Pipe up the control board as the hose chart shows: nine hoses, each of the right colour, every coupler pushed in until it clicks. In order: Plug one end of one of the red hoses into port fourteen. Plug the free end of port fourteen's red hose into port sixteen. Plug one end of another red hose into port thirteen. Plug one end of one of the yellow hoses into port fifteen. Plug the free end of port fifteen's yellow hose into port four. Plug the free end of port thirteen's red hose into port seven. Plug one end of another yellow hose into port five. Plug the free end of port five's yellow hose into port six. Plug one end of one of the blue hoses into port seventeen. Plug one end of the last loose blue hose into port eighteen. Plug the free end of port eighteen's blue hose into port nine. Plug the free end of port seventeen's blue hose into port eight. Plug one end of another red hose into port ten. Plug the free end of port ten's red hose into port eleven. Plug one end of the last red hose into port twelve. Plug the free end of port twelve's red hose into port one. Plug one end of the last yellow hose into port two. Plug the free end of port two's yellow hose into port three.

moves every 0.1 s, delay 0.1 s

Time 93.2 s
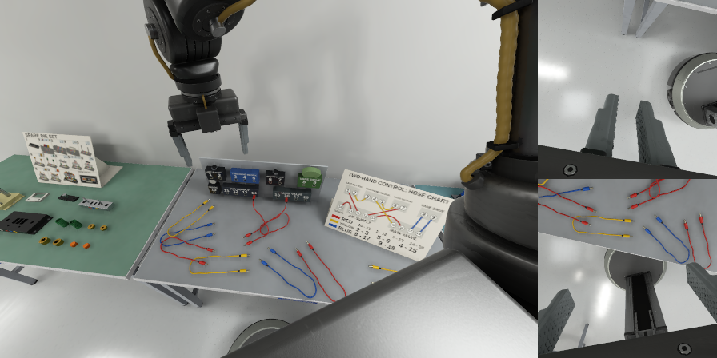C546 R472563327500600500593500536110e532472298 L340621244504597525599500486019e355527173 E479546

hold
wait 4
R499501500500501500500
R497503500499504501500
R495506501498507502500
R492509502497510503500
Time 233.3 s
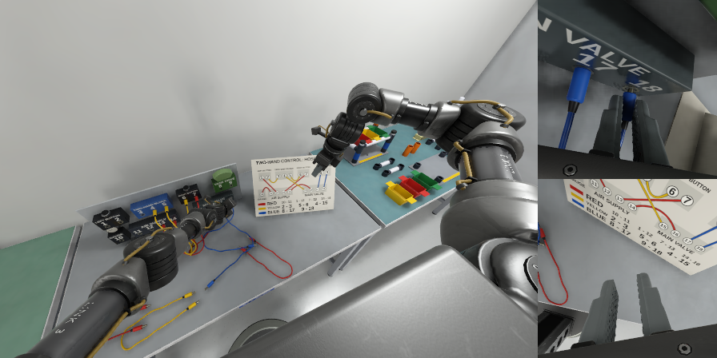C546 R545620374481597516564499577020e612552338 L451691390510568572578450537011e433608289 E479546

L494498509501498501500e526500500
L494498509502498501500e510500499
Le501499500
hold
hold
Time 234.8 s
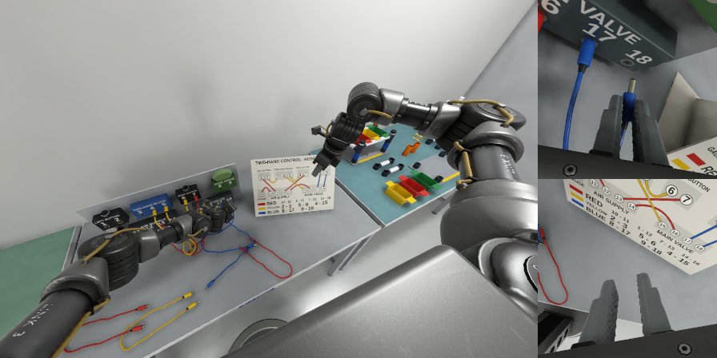C546 R545620374481597516564500577020e612552338 L453683378508567574578450538011e412604288 E479546

L501458473499503502500e461474497
L500452475498504503500e466472498
L499448480498505503500e472470500
L497447487498506504500e478468502
L495447493498506504500e482465504
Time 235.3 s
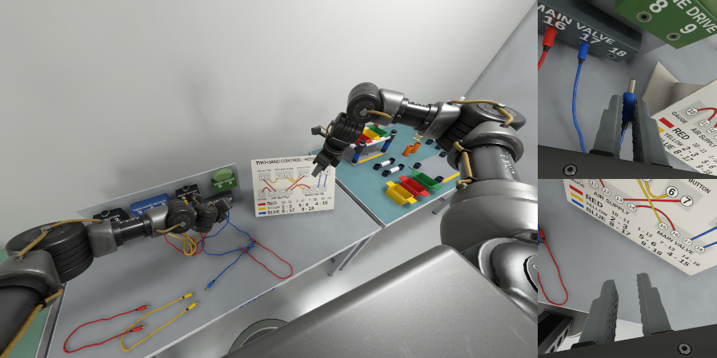C546 R545620374481597516564500577020e612552338 L453660366510569571582454533011e393590286 E479546

L494447497498506505500e487463506
L494446498498506505500e490460507
L494445497498506505500e491459506
L494445496498507505500e495456505
L494445496498507505500
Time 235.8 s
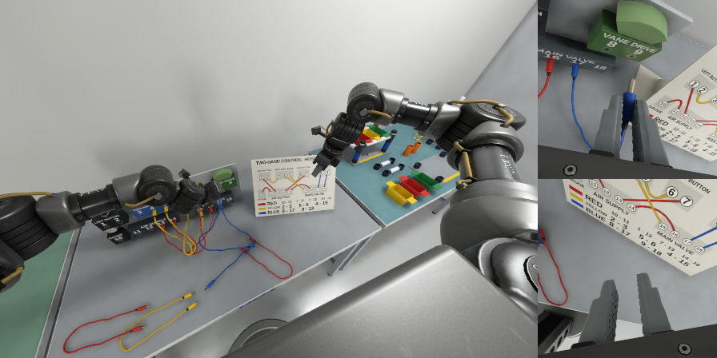C546 R545620374481597516564500577020e612552337 L450633364512572568589462525011e386571288 E479546

L494445497498506505500
L494446499498505505500
L495446500499505504500e500456500
L496449501499504503500
L496452501499503503500
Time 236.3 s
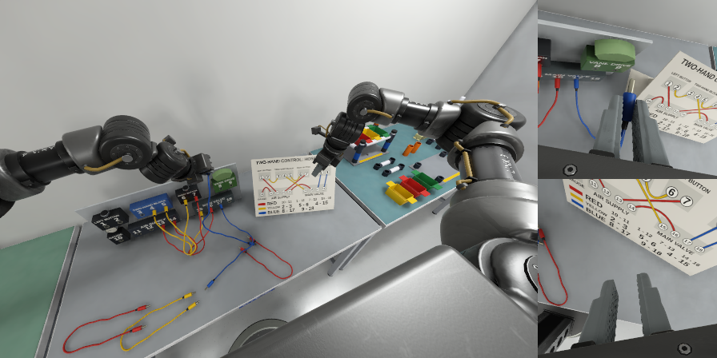C546 R545620374481597516564500577020e612552337 L448605363513574566594469516011e385549289 E479546

L497459501
L498466502
L498474502
L499480502
L499489501
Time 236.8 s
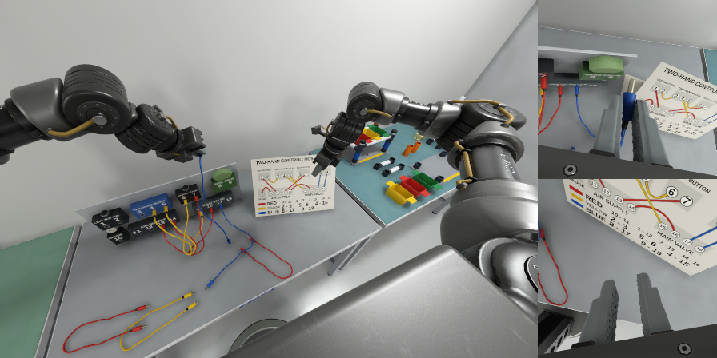C546 R545620374481597516564500577020e612552337 L446587364513575565595471515011e386536288 E479546

L500496500
hold
hold
hold
hold
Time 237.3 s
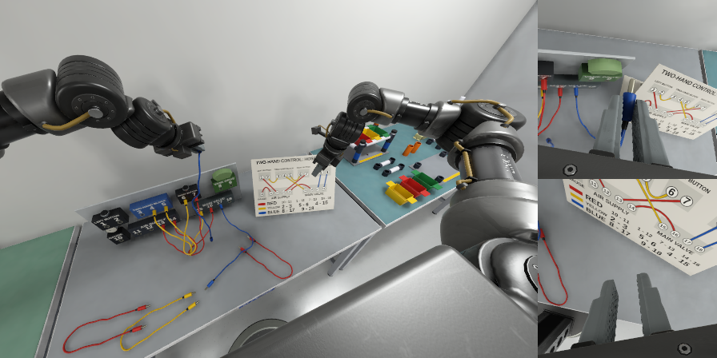C546 R545620374481597516564500577020e612552337 L446585364513575565595471515011e386534287 E479546

hold
hold
hold
hold
hold
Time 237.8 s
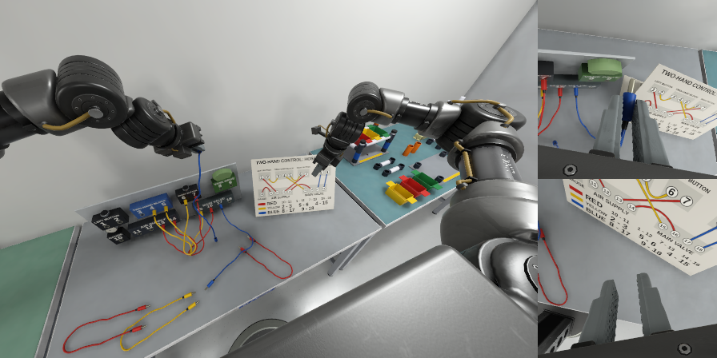C546 R545620374481597516564500577020e612552337 L446585364513575565595471515011e386534287 E479546

hold
B500500499
B500500491
B500500478
R502500500 L502500500 B500500463
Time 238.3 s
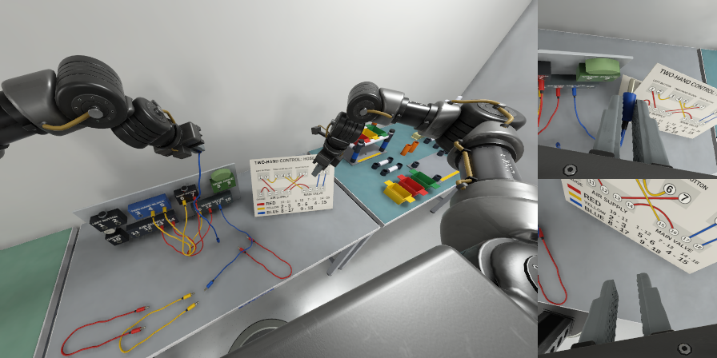C546 R545620374481597516564500577020e611552338 L447585364513575565595471515011e386534286 E479546

B500500450
R504500500 B500500440
L504499500 B500500434
R501500499 B500500428
B500500428
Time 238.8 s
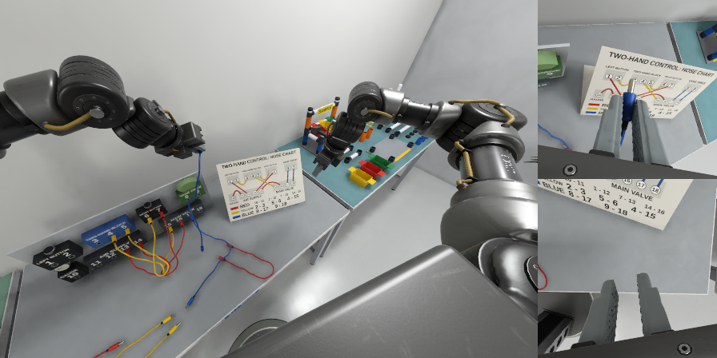C546 R546620374481597516564500577020e609552340 L447585364513575565595471515011e384534284 E479546

B500500430
R500499499 B500500436
B500500443
B500500454
L498500499 B500500467
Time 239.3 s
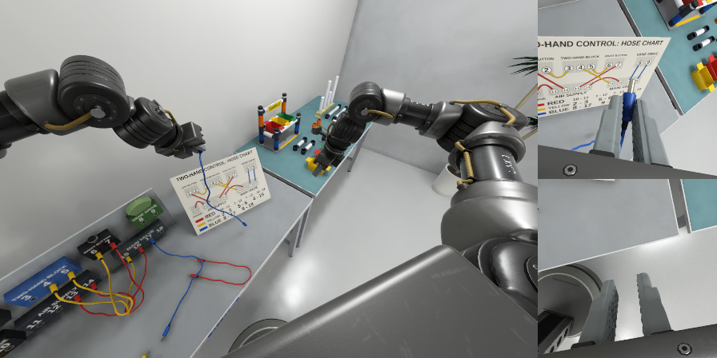C546 R546620374481597516564500577020e610552339 L447585364513575565595472515011e385534285 E479546

R497499500 L497500499 B500500482
L496500499
R496499500 L496500499
hold
hold
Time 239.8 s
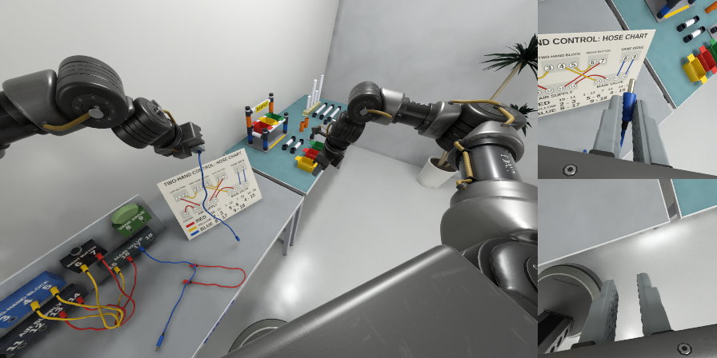C546 R545620374481597516564500577020e612552337 L446585364513575565595471515011e387534288 E479546

hold
hold
hold
hold
hold
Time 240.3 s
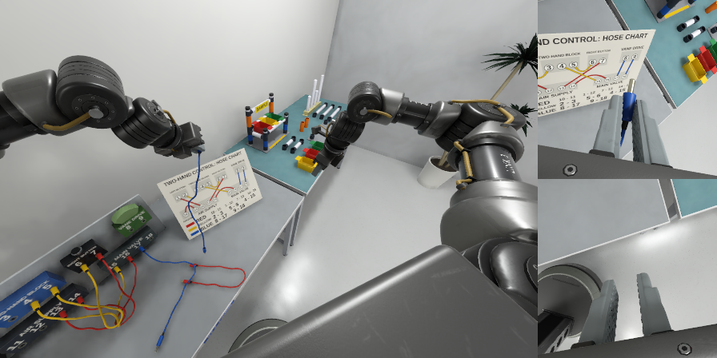C546 R545620374481597516564500577020e612552337 L446585364513575565595471515011e386534287 E479546

E502500
E518500
E546500
E580500
E610500
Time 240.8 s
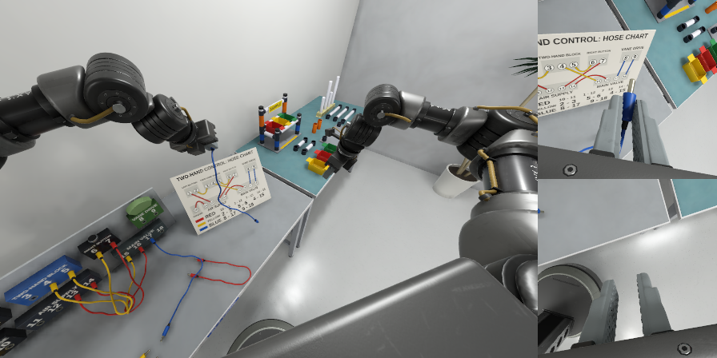C546 R561620368483597518572500569020e623552324 L462585369520575563596471504011e393534300 E485546

E631500
E640500
E635500
E617500
E588500
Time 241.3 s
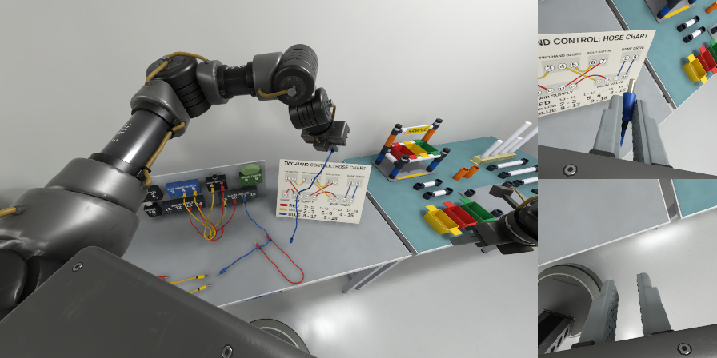C546 R636620297499597525600500507020e655552223 L561585362556575535576471441011e464534352 E525546

E553500
hold
hold
hold
hold
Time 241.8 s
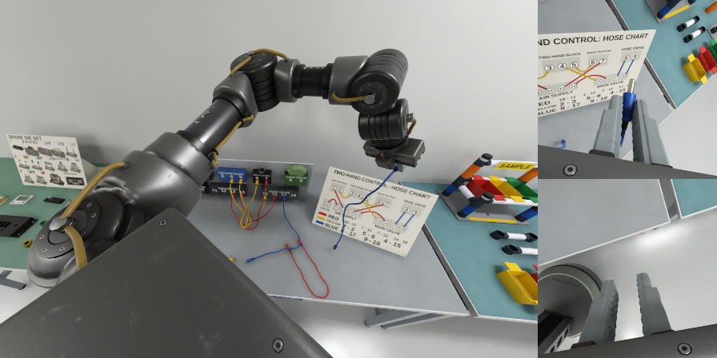C546 R648620262505597524598500482020e649552186 L591585343563575521559471425011e494534358 E539546

hold
hold
hold
hold
hold
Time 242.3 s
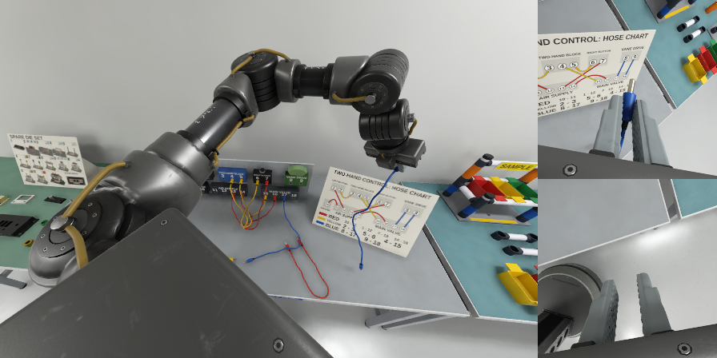C546 R648620262505597524598500482020e649552186 L591585343563575521559471425011e494534358 E539546

hold
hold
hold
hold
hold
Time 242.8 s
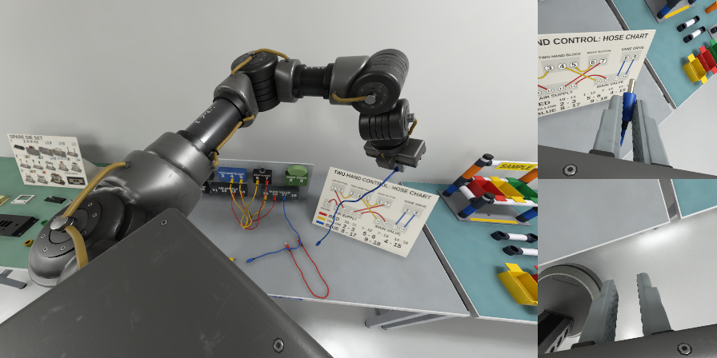C546 R648620262505597524598500482020e649552186 L591585343563575521559471425011e494534358 E539546

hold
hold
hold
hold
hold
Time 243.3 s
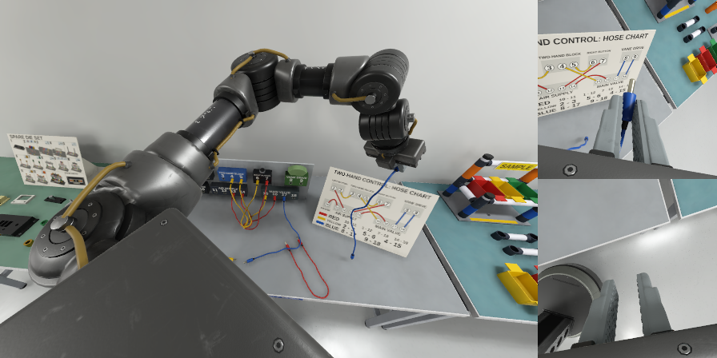C546 R648620262505597524598500482020e649552186 L591585343563575521559471425011e494534358 E539546

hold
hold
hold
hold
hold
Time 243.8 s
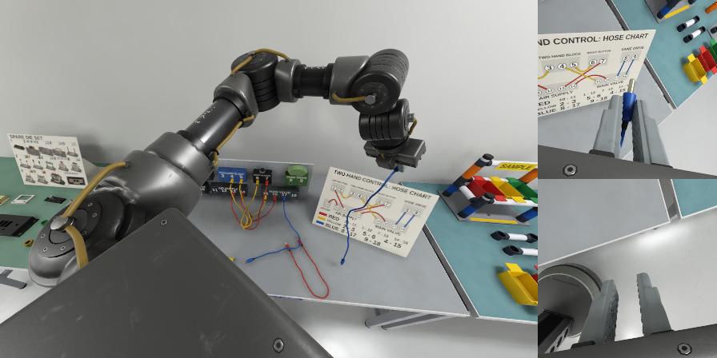C546 R648620262505597524598500482020e649552186 L591585343563575521559471425011e494534358 E539546

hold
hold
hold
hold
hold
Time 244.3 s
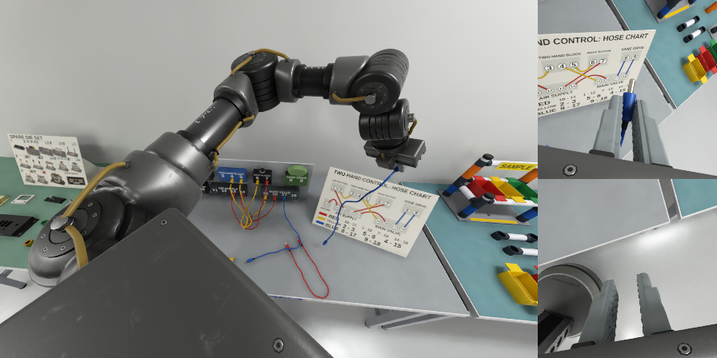C546 R648620262505597524598500482020e649552186 L591585343563575521559471425011e494534358 E539546

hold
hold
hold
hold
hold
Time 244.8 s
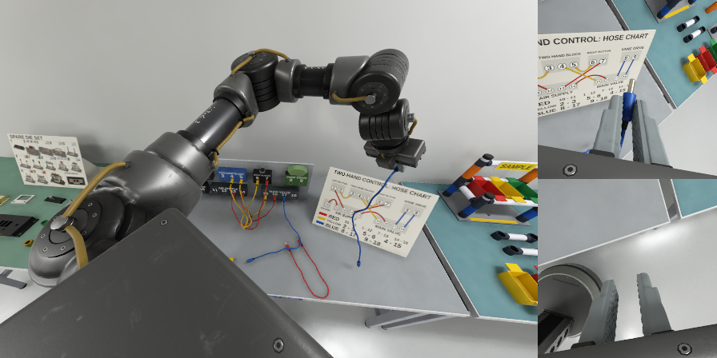C546 R648620262505597524598500482020e649552186 L591585343563575521559471425011e494534358 E539546

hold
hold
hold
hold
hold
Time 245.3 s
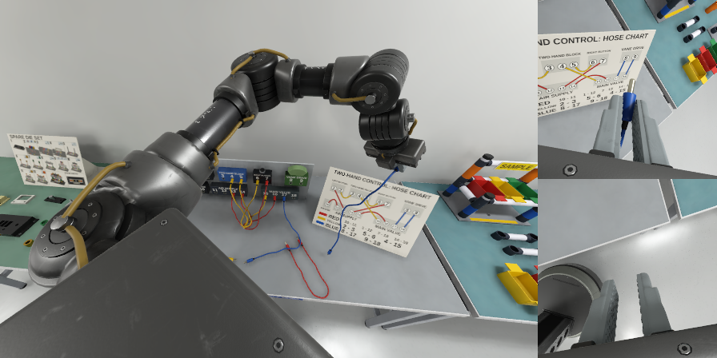C546 R648620262505597524598500482020e649552186 L591585343563575521559471425011e494534358 E539546

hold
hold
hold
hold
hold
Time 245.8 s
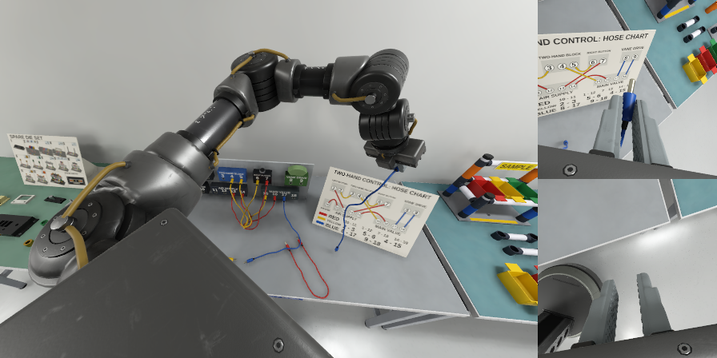C546 R648620262505597524598500482020e649552186 L591585343563575521559471425011e494534358 E539546

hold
L499509500
L499519500
L497529500
L494534501
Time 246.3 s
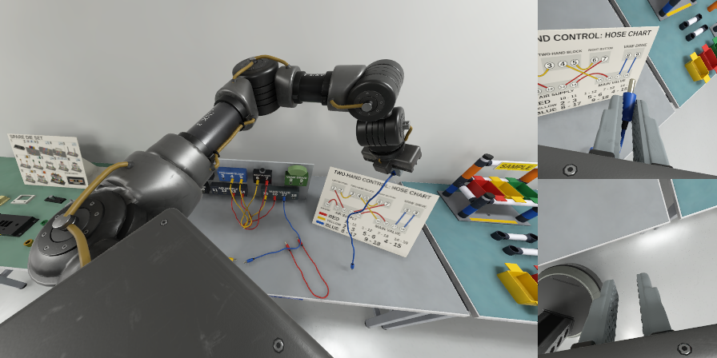C546 R648620262505597524598500482020e649552186 L591590343563575521559471425011e495537358 E539546

L489542502
L484547502e486531509
L478549502
L473548503
L468547503
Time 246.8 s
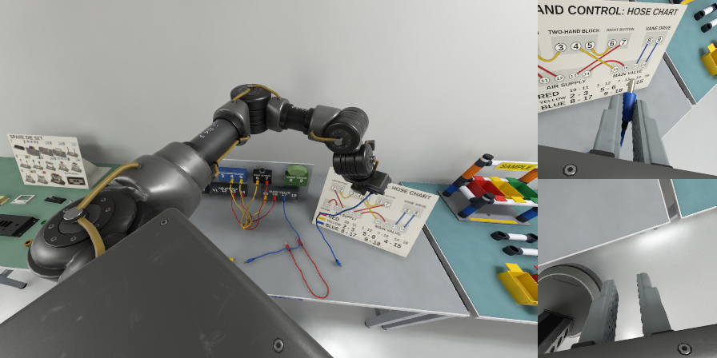C546 R648620262505597524598500482020e649552186 L583613344563575521559472425011e489552362 E539546

L465544504
L462542505e461530508
L460541507e457528506
L460540509500496500500e460529502
L461541512500491500500e464529499
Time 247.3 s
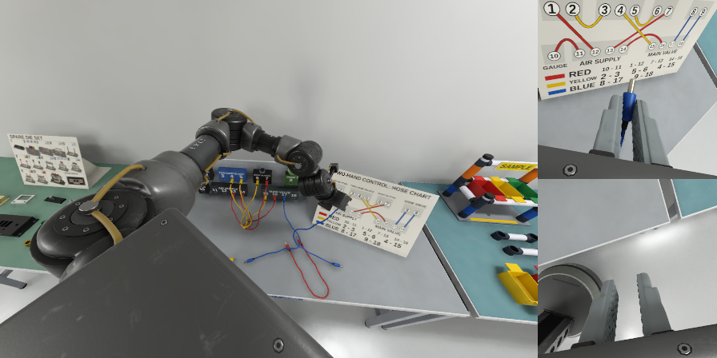C546 R648620262505597524598500482020e649552186 L564635347562575521560472425011e471569367 E539546

L463542516500486500500e469527497
L465541520500483500500
L467540523500482501500
L470538525501481501500
L474536527501480501500
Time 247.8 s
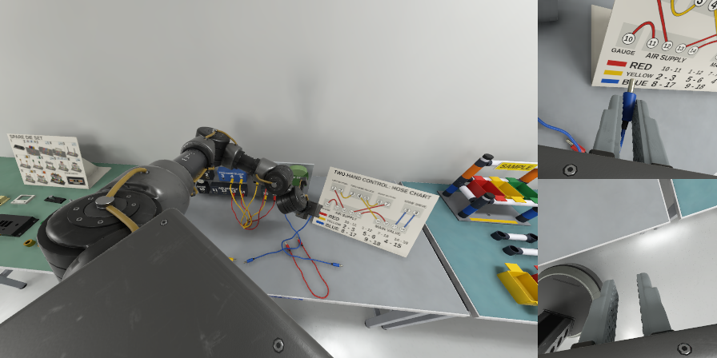C546 R648620262505597524598500482020e649552186 L546656356554576537578472444011e455583365 E539546

L476535530500480501500e493518493
L479533531500480500500e498514494
L482534532501480500500
L486535533501481501500
L490534533500483501500e506525488
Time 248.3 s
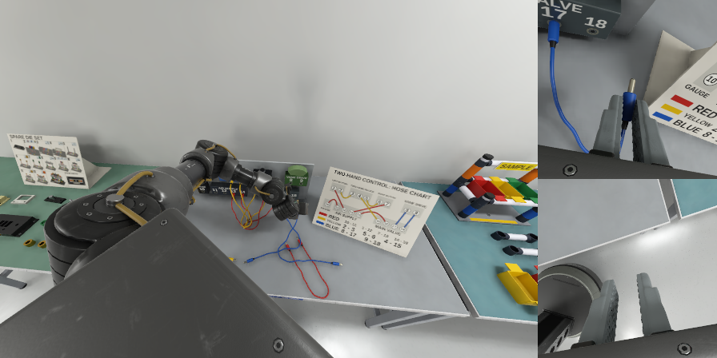C546 R648620262505597524598500482020e649552186 L535675372536576554593473475011e452592361 E539546

L494531530500487500500
L497528527500491500500
L500522522500495500500
L502516517
L502508508
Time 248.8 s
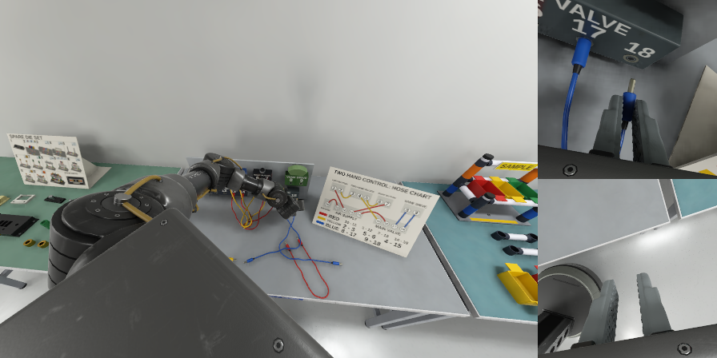C546 R648620262505597524598500482020e649551186 L533689386525576559596474492011e456602356 E539546

L501502503
hold
hold
L499499504498501500500
L498498509496501500500
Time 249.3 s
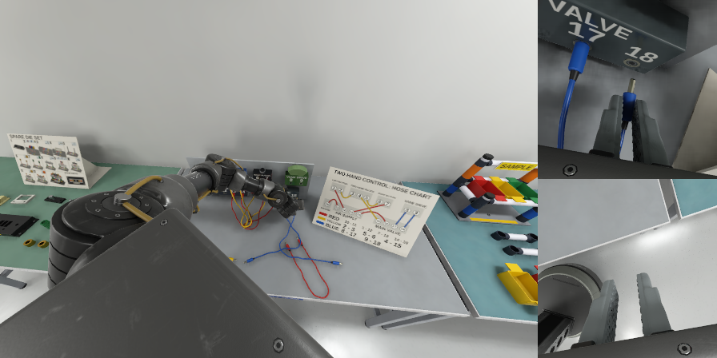C546 R648620262505597524598500482020e649551186 L533690388526576559596474492011e458602356 E539546

L498499510497501500500
L499500507
L499501505
L500500505
L501500506
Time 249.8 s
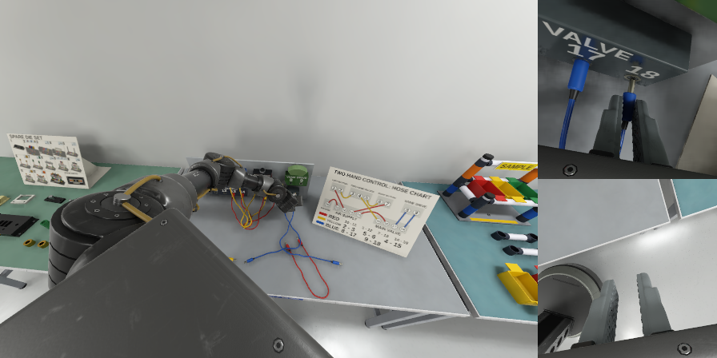C546 R648620262505597524598500482020e649551186 L533690392526578556596474492011e457601357 E539546

L501500507
hold
L501500504500500500500
hold
hold
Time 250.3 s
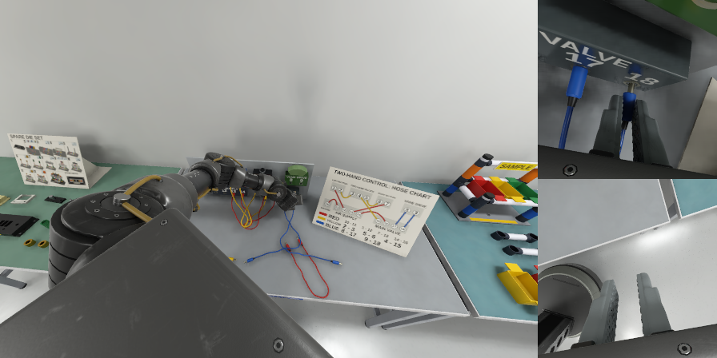C546 R648620262505597524598500482020e649552186 L533690394526579556596474492011e458601357 E539546

L501500508
L502500513501500500500
L502500515502500500500
L502500515
L502500516502499499500e506497501
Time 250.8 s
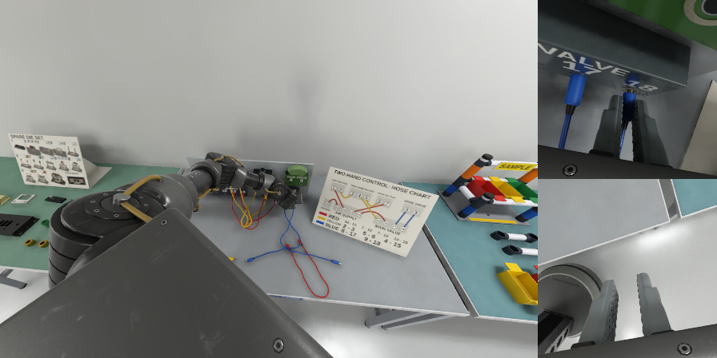C546 R648620262505597525598500482020e649552187 L533690396526579556596475491011e458601358 E539546

L502500512
L501500505
L500500499501499499500
L500499498
L500499498500500500500
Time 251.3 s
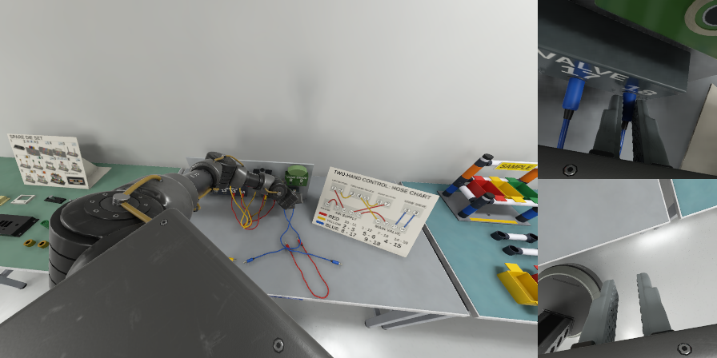C546 R648620262505597524598500482020e649552185 L533691396526578556596474492011e458601357 E539546

hold
hold
hold
L500499498500500500510
L500499498500500500509
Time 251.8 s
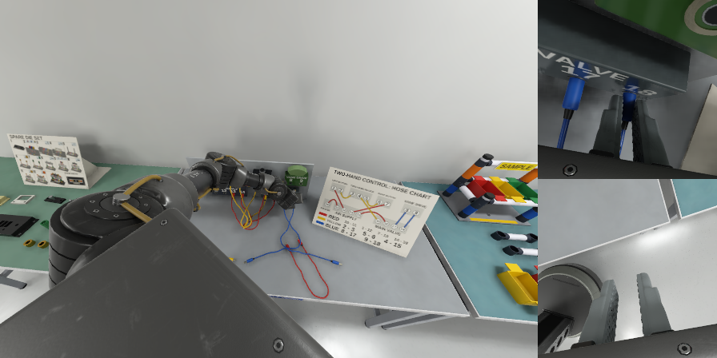C546 R648620262505597524598500482020e649552185 L533691396526578556596474492011e458601357 E539546

hold
hold
L499496498
L497488495
L496480490500502500500
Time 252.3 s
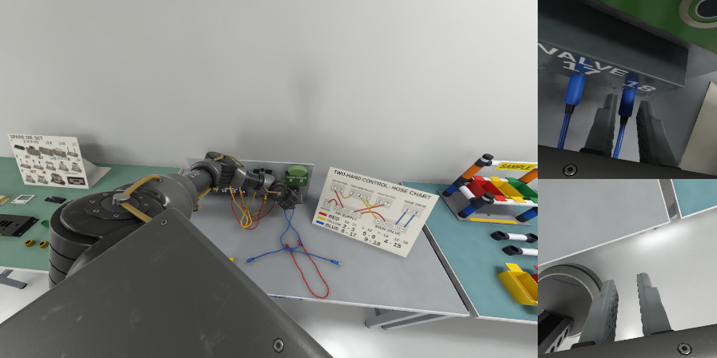C546 R648620262505597524598500482020e649552186 L533689395526578556596474492020e458600357 E539546

L496476484500504500500e486488507
L499477479500508501500e488487507
L502481477500513502500e489486507
L505486476501517503500
L508491475501518503500
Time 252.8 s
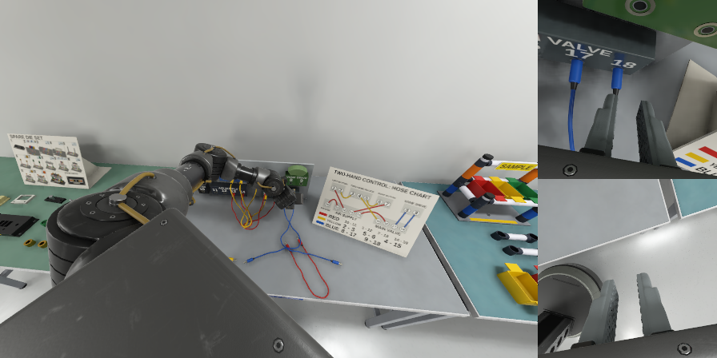C546 R648620262505597524598500482020e649552186 L532678385532579553594476478020e451594360 E539546

L510495474501519502500
L513498473501519502500
L514500473502520502500
L515501473502520502500e507496502
L515502473502519502500
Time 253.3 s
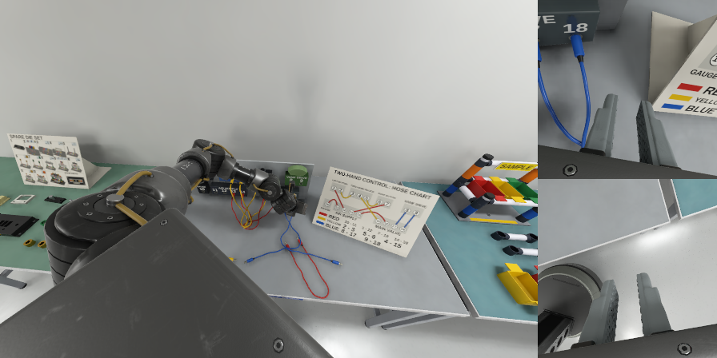C546 R648620262505597524598500482020e649552186 L538677372545579542582481446020e450592361 E539546

L515502475502519502500
L514503475502519502500
L514502475502519501500
L514502474502519501500
L514501474502519501500e512497501
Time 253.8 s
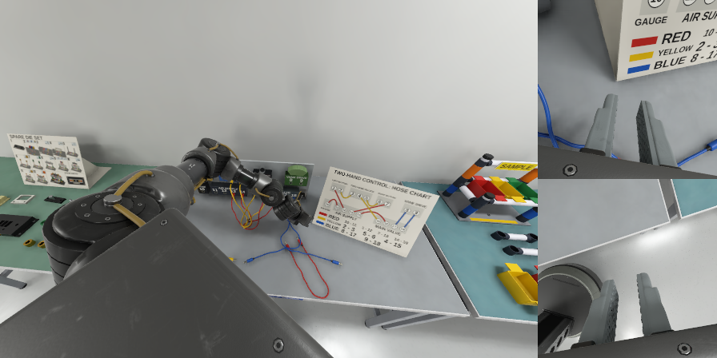C546 R648620262505597524598500482020e649552186 L546678358555579527560486421020e454591362 E539546

L514502475502519501500
L514502475502519501500
L514503475503519501500
L514502474503519500500
L514502474503519500500e517498499
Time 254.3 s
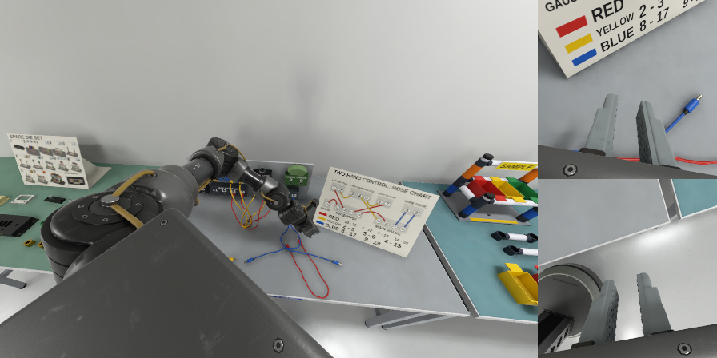C546 R648620262505597524598500482020e649551186 L553679345560579511530491405020e460591361 E539546

L514502474503519500500
L515503474502519500500
L515505474502519500500
L514505476503519500500
L513507478503519499500
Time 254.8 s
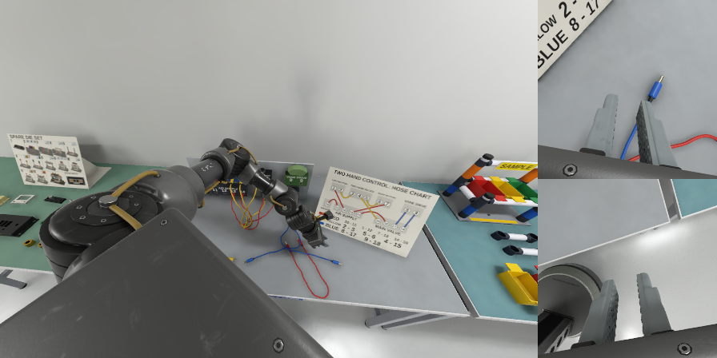C546 R648620262505597524598500482020e649551186 L561681332561579494496496400020e469591360 E539546

L512508480502518499500e520500495
L510510483502516499500
L509513486502512499500
L508519488501507500500
L506517492
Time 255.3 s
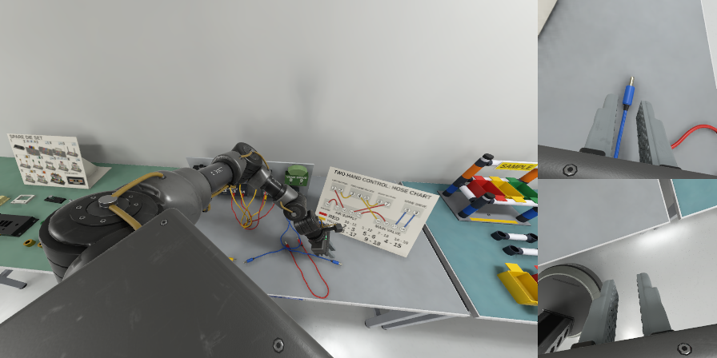C546 R648620262505597524598500482020e649551186 L567686323559579481469500405020e479593357 E539546

hold
L500502499
hold
L500500500
L501501500
L504508499
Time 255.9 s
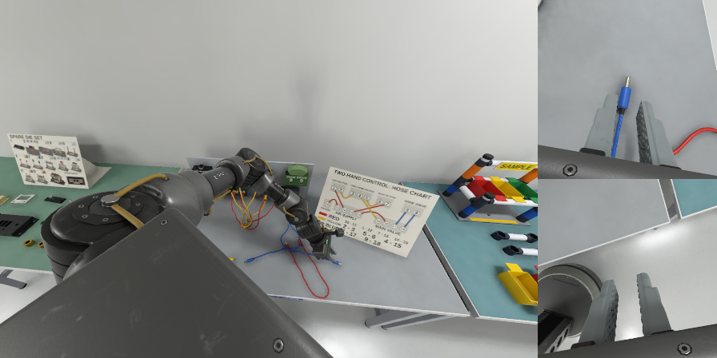C546 R648620262505597524598500482020e649551186 L568690321558579480468500405020e482596355 E539546

L507515498
L508519497
L507519497
L504517499e508509490
L502513499
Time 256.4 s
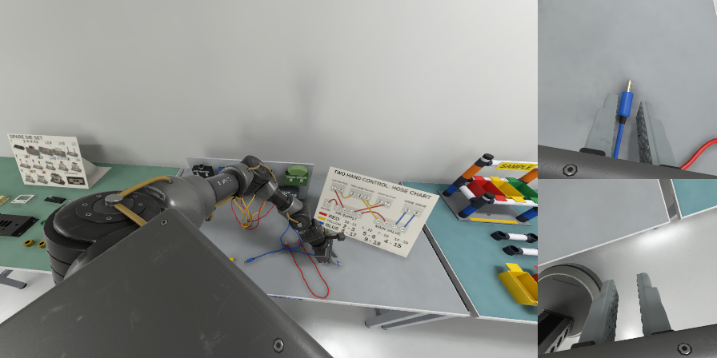C546 R648620262505597524598500482020e649551186 L571697320558579480468500405020e485601350 E539546

L501508500
L501505500
hold
hold
L500500500500500500480
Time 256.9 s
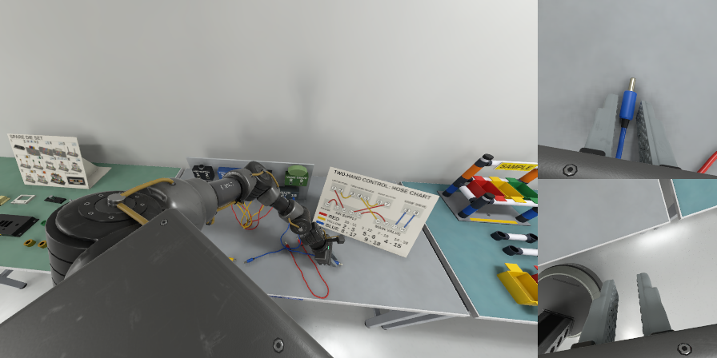C546 R648620262505597524598500482020e649552186 L572701320558579480468500405020e487604348 E539546

hold
hold
hold
hold
hold
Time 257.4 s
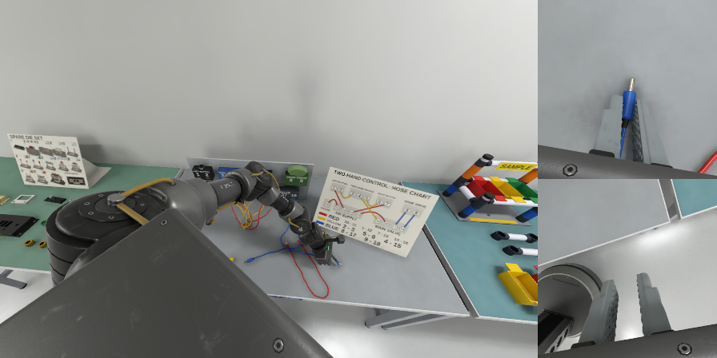C546 R648620262505597524598500482020e649552186 L572701320558579480468500405011e487604348 E539546

L500492500
L500482501
L500473505499499500500
L499470509498497500500
L498470514497491500500e489481515
